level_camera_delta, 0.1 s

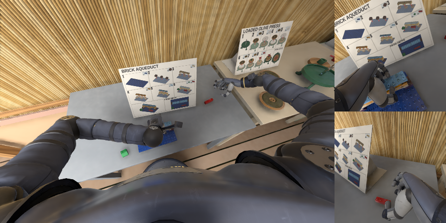R 320 558 466, -58 75 -30, -45 0 89, 28, tips 16 17 106, 16 77 107, 6 44 74, -10 40 66, -21 39 59. L -24 576 239, 23 97 7, 30 0 -96, 16, tips 18 -25 107, 18 -67 108, 6 -45 63, -10 -43 56, -22 -42 51. Base. Head -8 60. Camera 1386, 0 87 50, 100 0 0

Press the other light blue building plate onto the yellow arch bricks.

R500500500500500500501t500500500m500500500r500500500l500500500 L502499499500500500485t501493497i501508497m500500500r500500500l500500500 B500500500 E500500
